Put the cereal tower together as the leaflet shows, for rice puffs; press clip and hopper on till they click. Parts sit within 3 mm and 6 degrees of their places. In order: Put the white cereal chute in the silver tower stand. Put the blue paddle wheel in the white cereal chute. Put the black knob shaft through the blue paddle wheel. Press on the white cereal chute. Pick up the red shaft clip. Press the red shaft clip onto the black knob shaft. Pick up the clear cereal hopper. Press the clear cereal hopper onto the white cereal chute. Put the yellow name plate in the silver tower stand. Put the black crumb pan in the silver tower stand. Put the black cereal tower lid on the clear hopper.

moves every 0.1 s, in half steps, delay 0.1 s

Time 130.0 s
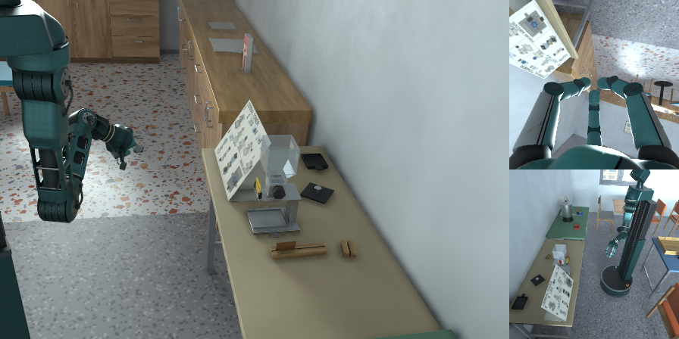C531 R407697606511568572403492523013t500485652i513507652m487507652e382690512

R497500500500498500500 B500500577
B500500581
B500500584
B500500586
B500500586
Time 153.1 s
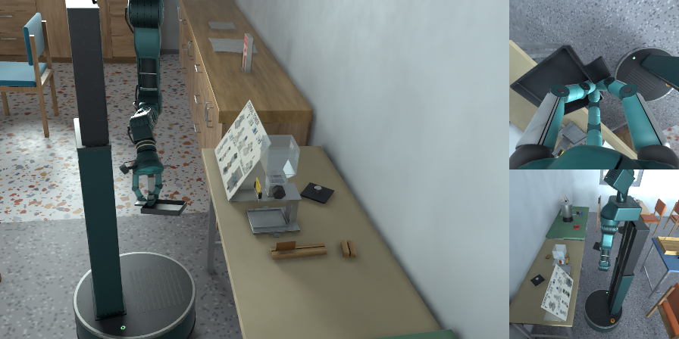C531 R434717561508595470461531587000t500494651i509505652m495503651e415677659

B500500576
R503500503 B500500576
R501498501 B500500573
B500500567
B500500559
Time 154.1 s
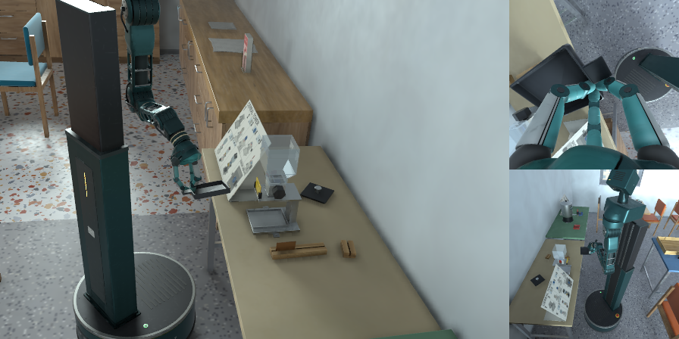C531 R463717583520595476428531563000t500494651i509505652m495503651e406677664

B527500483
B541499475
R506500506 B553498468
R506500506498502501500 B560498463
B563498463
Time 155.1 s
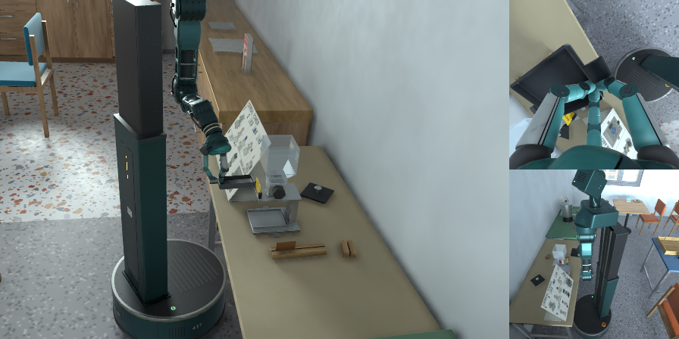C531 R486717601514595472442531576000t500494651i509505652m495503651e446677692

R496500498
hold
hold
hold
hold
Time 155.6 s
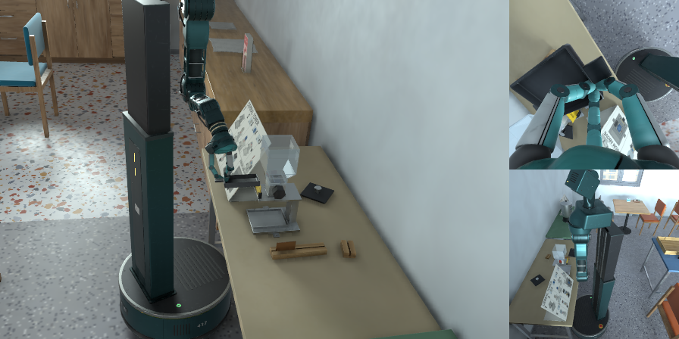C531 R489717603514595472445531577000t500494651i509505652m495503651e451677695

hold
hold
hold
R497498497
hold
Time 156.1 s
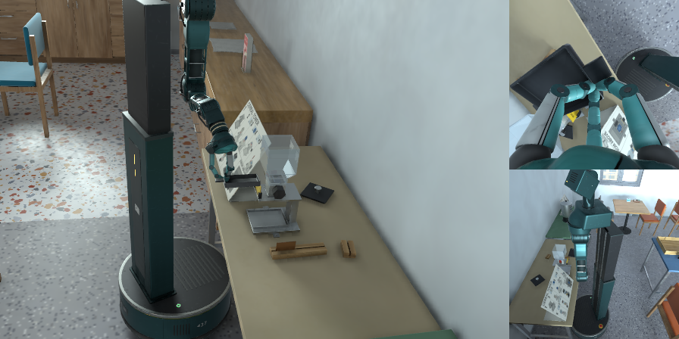C531 R490717604513595472444531577000t500494651i509505652m495503651e451677695

hold
R500504506501498501500
R496512510504496501500
R488528517510492504500
R481542527515488505500
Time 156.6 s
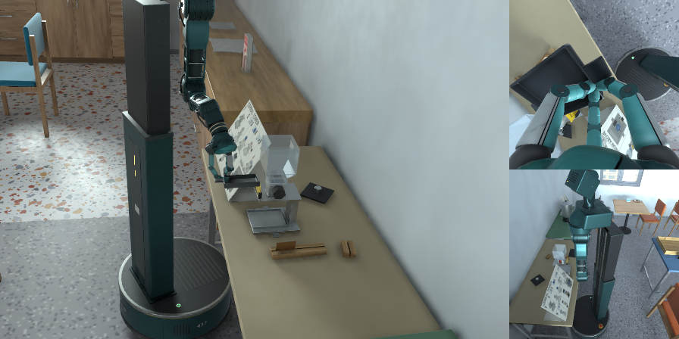C531 R489718604513596474443529577000t500494651i509505652m495503651e451677695

R478552535520486506500
R478556538521486507500
R482546531515486507500
R487530521511490506500
R493516513
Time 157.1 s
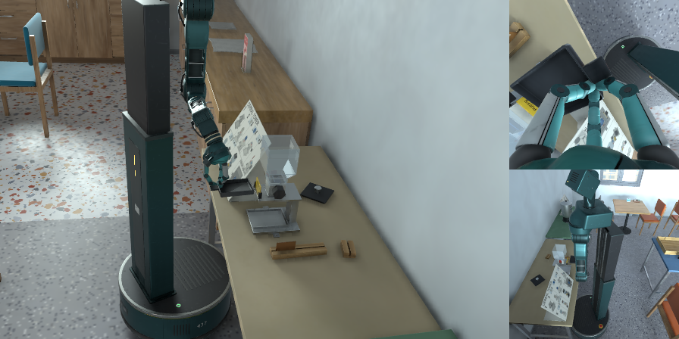C531 R484731613510599490433514573000t500494651i509505652m495503651e452677696

R497506503503498500500
hold
hold
hold
R501504501
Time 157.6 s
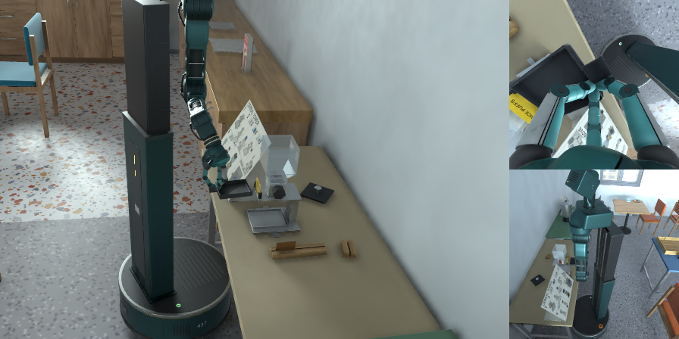C531 R483733614509599493431511572000t500494651i509505652m495503651e453677695

R500516500e500516500
R500532500e500534500
R500544500e500546500
R500554500e500546500
R500554500e500544500
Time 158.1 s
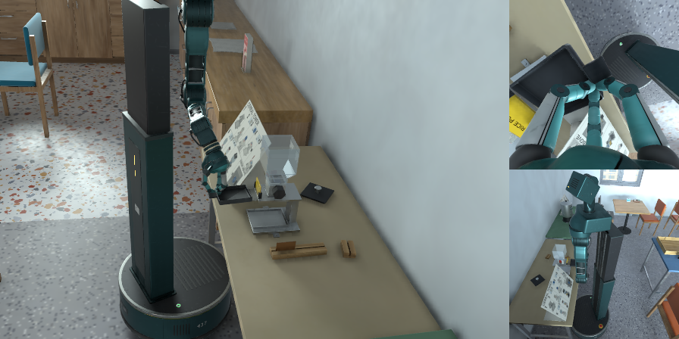C531 R483741614509599493431511572000t500494651i509505652m495503651e453683695

R500544500e500542500
R500540500e500542500
R500540500e500542500
R500540500e500542500
R500538500e500542500
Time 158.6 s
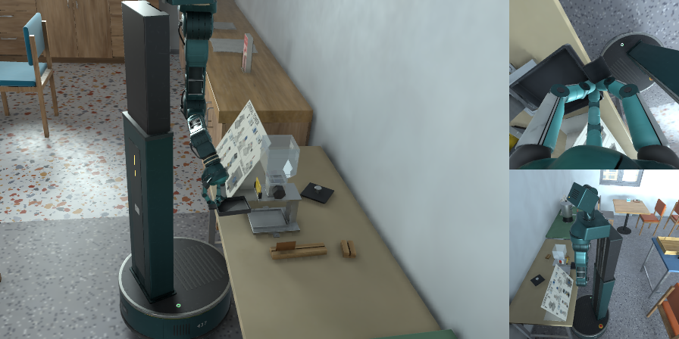C531 R483753614509599493431511572000t500494651i509505652m495503651e453694695

R500530500e500542500
R500516500e500528500
hold
hold
hold
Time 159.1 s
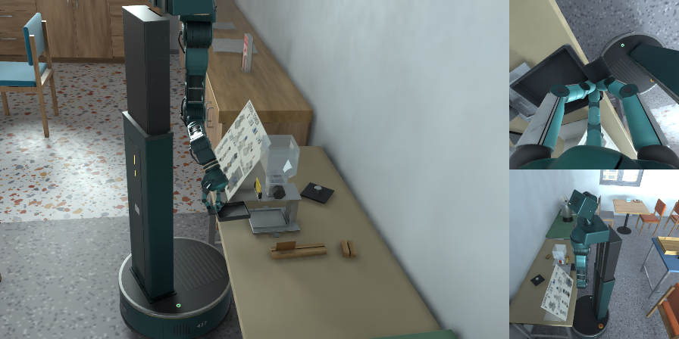C531 R483758614509599493431511572000t500494651i509505652m495503651e453702695

hold
R506500503
R514502503
R525504506
R538508508
R549510511
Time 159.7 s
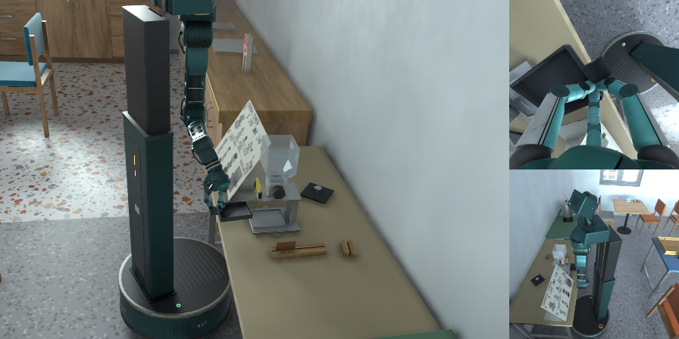C531 R486758615509599493431511572000t500494651i509505652m495503651e452702695

R555510511
R552508511
R546508511
R532506508
R520504506
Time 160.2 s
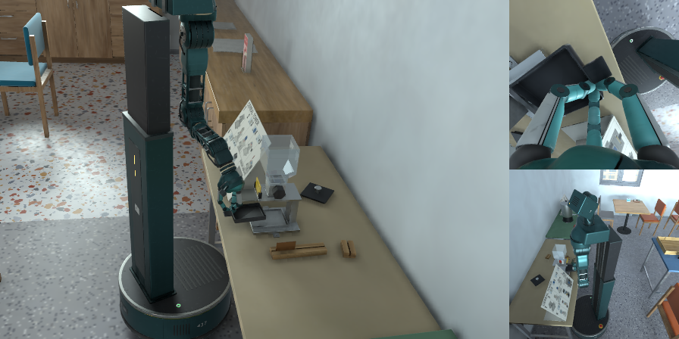C531 R498761617508599493431511572000t500494651i509505652m495503651e450702692

R510500502
hold
hold
hold
R496494493497500500500
R492486483492500500500
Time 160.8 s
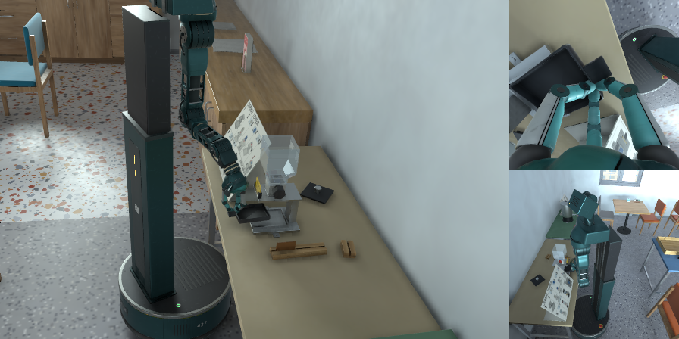C531 R501761618509599493431511572000t500494651i509505652m495503651e450702691

R486474469484502501500
R480464456477502502500
R471450444470502504500
R466442439466502505500
R463438438466504505500
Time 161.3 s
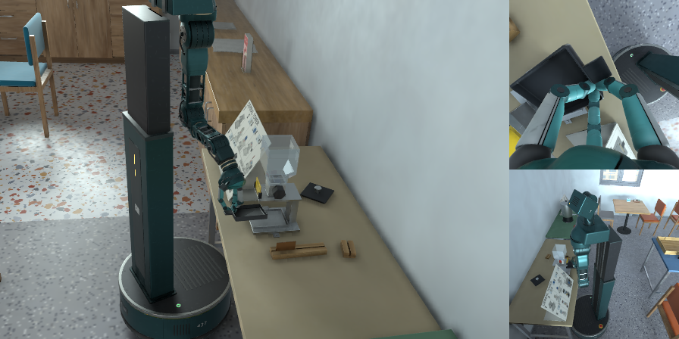C531 R497754609507597478432521570000t500494651i509505652m495503651e451702692

R460438441466504508500
R457434447466504508500
R457434450467504509500
R458438457470506509500
R463446464474506508500
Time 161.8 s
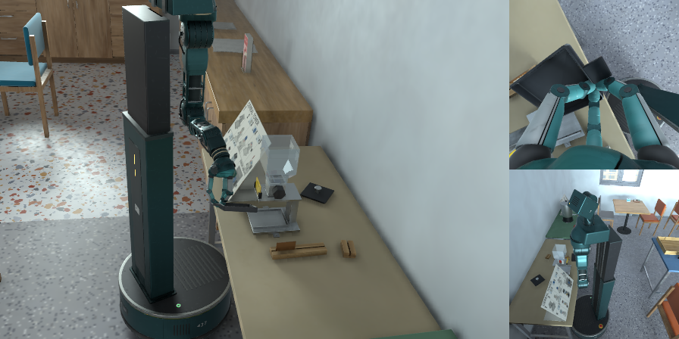C531 R487737593500586449432537563000t500494651i509505652m495503651e451702694

R474460478481504507500
R483476486489502505500
R493488493
hold
hold
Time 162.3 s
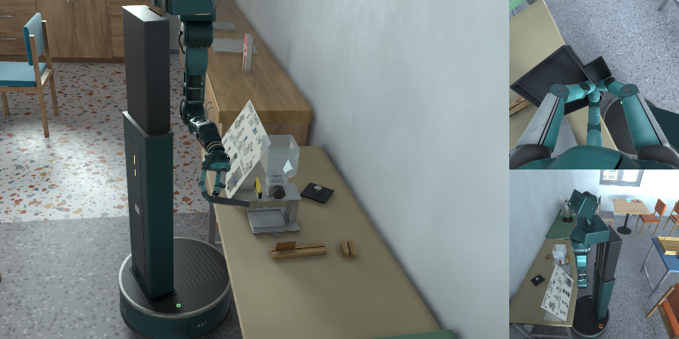C531 R480727587494578438432543559000t500494651i509505652m495503651e451702695

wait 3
B500500493
B500500480
R499500501 B500500464
B500500450
R499500499 B500500440
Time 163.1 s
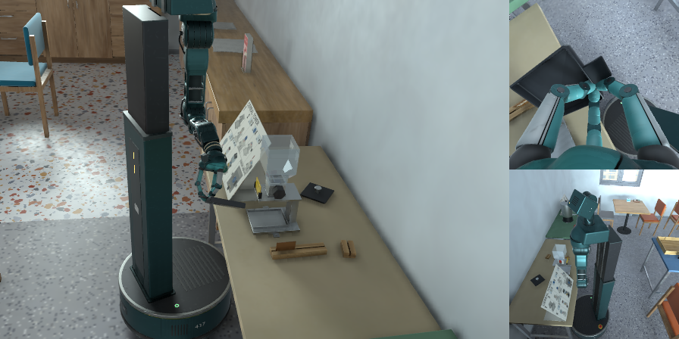C531 R476727585491578438435542563000t500494651i509505652m495503651e453702694

B500500431
R498500499500502500500 B499500426
B499500423
B499500424
B499500428
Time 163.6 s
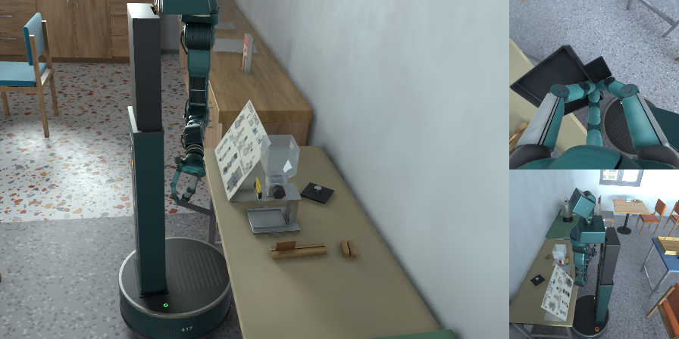C531 R453727578475578442453542577000t500494651i509505652m495503651e458702690

B499500435
B499500444
B499500456
R502500501 B499500471
B499500485
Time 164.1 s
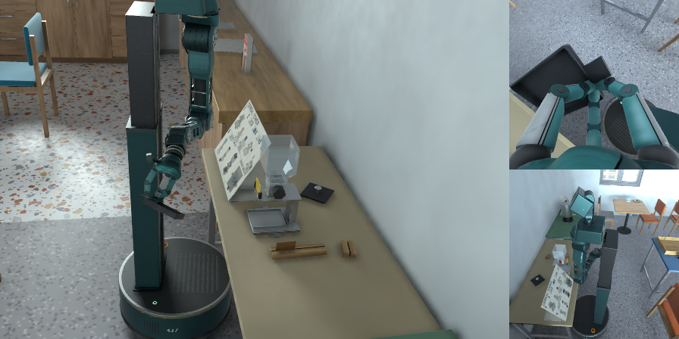C531 R431727577463578449471542586000t500494651i509505652m495503651e461702685

R504500501 B495500496
B484500500
B469500499
B455500493
R488500499499498498500 B445501491
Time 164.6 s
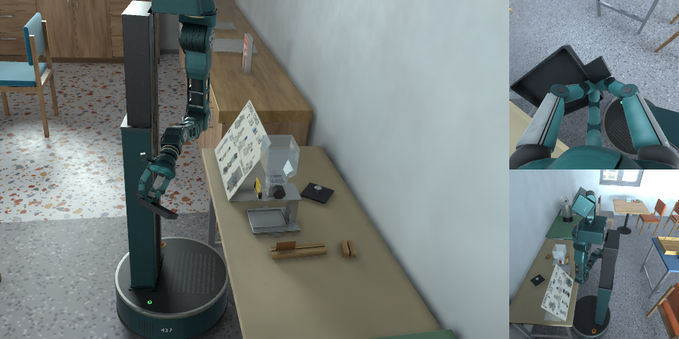C531 R426727577462578450472542586000t500494651i509505652m495503651e455702685

B439501492
B438501493
B441501494
B448501494
B459501496
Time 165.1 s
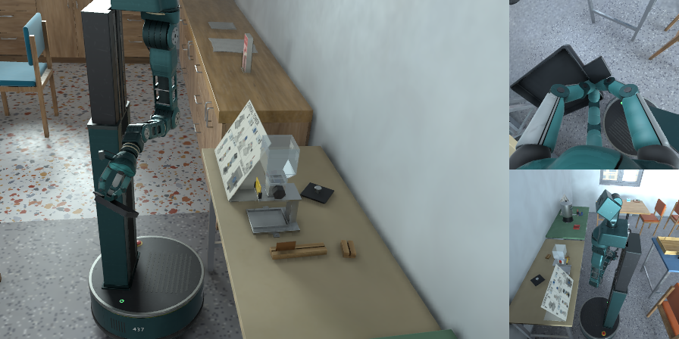C531 R392728576463578449473543586000t500494651i509505652m495503651e425702684

B472501497
B487501498
hold
hold
hold
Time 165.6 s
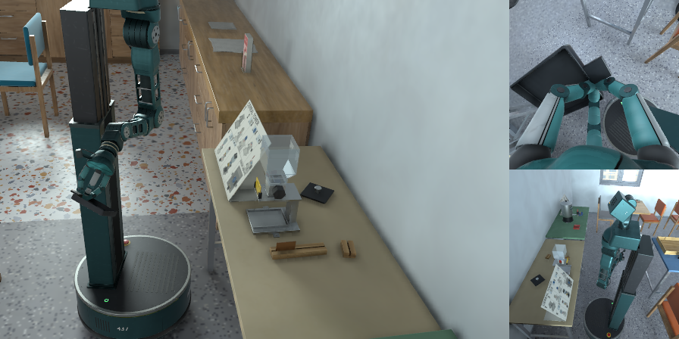C531 R378728576462578450474543586000t500494651i509505652m495503651e412702683

hold
hold
hold
hold
hold
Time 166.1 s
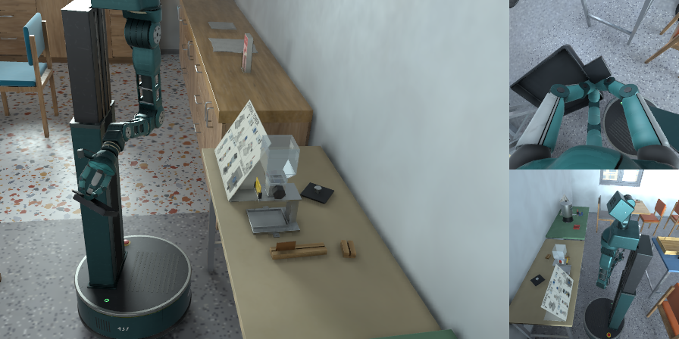C531 R379728576462578450474543586000t500494651i509505652m495503651e412702683

R508502500505494503500 B500500500
R512504501513488507500
R523508500523476514500
R535512501534466521500
R545512503540454529500
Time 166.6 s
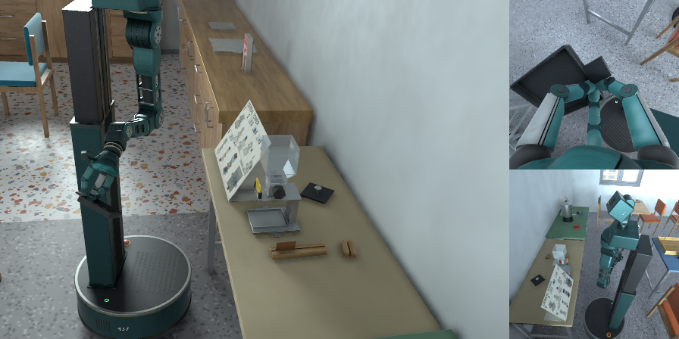C531 R382729576462580453464533587000t500494651i509505652m495503651e412702681

R547512504543448534500
R544508505543442536500
R541504508541440535500
R537500507536438536500
R535500507532436537500
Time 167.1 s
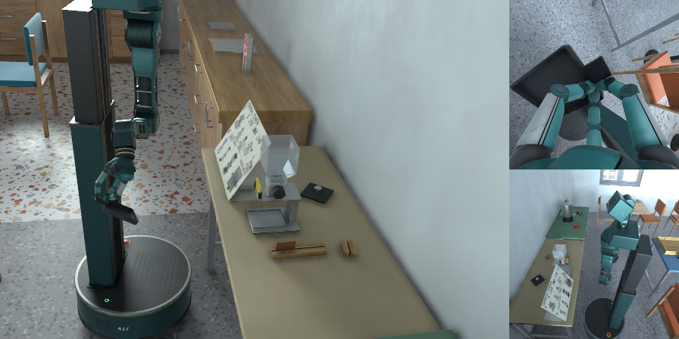C531 R393731578456582464424487563000t500494651i509505652m495503651e409703672

R536500505530434536500
R536498503527432534500
R537498501525430533500
R537498499521430530500
R542498496517428529500t500530476
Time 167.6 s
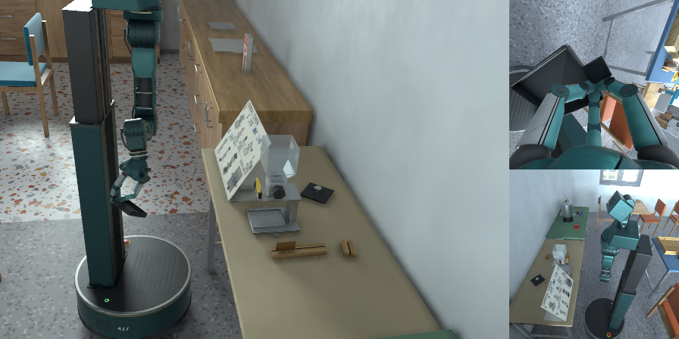C531 R402731579453576456414449503000t500494651i509505652m495503651e410703666

R547500493516426527500
R554500491512424526500
R557500488509424523500
R561502489505422522500
R565502488501422521500
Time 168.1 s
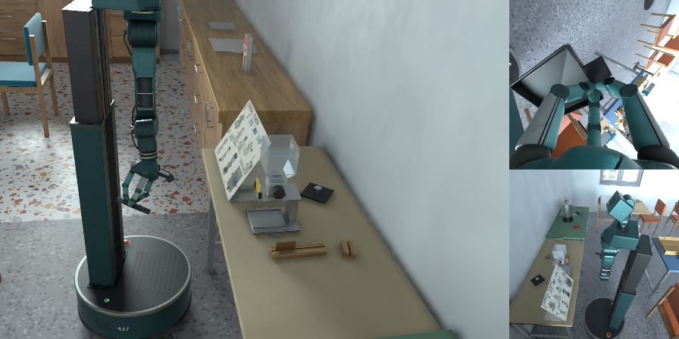C531 R416731576471573438447434447000t500494651i509505652m495503651e411702663

R571502489499422520500
R572504493499420518500
R572508502501420519500
R570512509501422519500
R568516517503422519500
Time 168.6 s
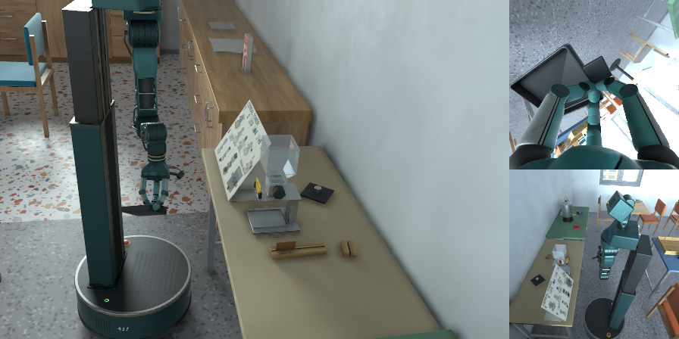C531 R435732574507571430506429430000t500494651i509505652m495503651e413702661

R566520523503420521500
R562520530505420522500
R561522536507422522500
R559522538505422522500
R557522537503422521500
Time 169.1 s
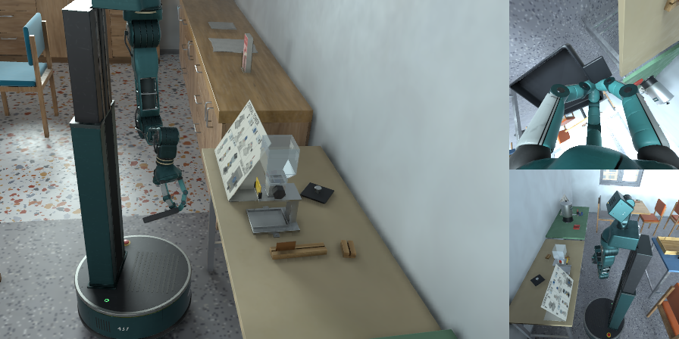C531 R453737582537577449563438453000t500494651i509505652m495503651e415702660

R555520535501422521500
R556516531497420520500
R558516525492420516500
R559514521488422515500
R559514521485422517500
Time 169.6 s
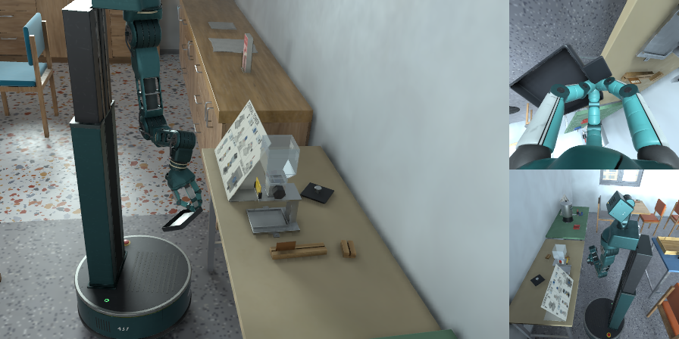C531 R468743591549585479587452510000t500494651i509505652m495503651e419701657

R558512523485422517500
R554514524483422516500
R551516525483422516500
R550516529482422516500
R550518531482424516500
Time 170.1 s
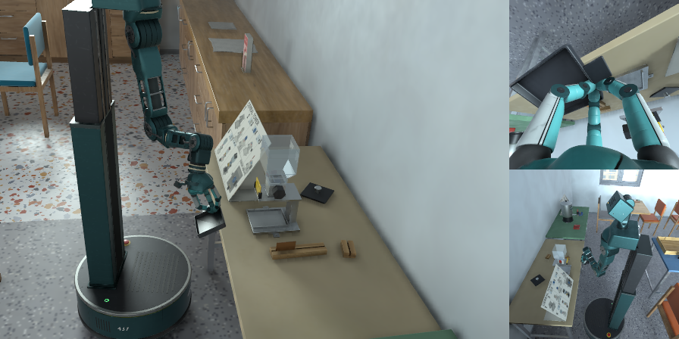C531 R482747597542591501563470572000t500494651i509505652m495503651e424700656

R545520534482424516500
R543522536479424517500
R540524539479424517500
R535526540479424517500
R531528541477424517500
